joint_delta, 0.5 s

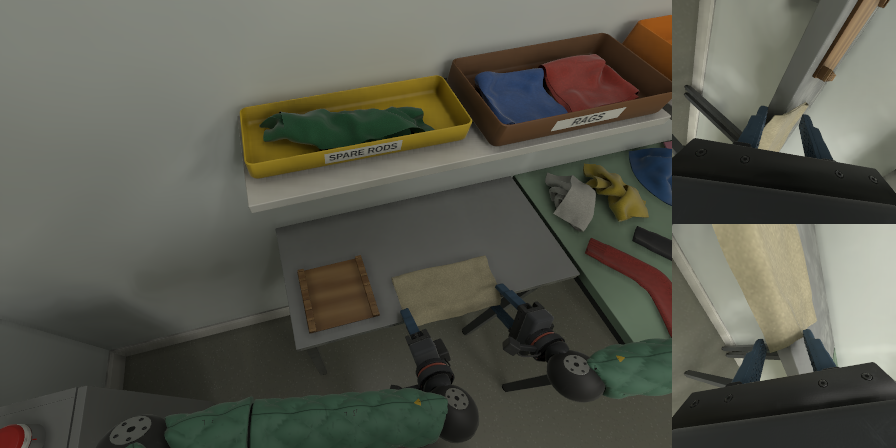R joints 48 58 -102 129 -28 -71 19, 579 -208 -5, 90 8 -44, 44 -7 89, 52. L joints 50 35 -102 126 -20 -93 -156, 570 25 6, 88 -2 -47, 46 25 86, 45. Torso joints 705. Base. Camera 417 211 748, 52 -9 -85, -21 -98 -3

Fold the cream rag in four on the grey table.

R503504504513507493489477 L503499503504506496495484 B500500500
